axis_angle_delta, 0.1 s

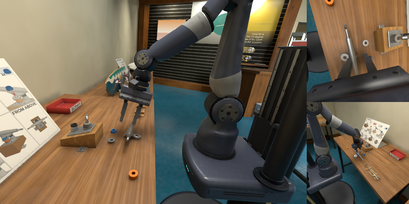R 404 18 75, 24 19 -95, 95 14 27, 37. Base. Camera 319 515 323, -1 -95 -33, -100 -2 7

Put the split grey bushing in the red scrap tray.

position: 2.7 0.9 3.6; rotation: -0.55 -0.30 0.78 19.1
base: 0.0 0.0 0.0
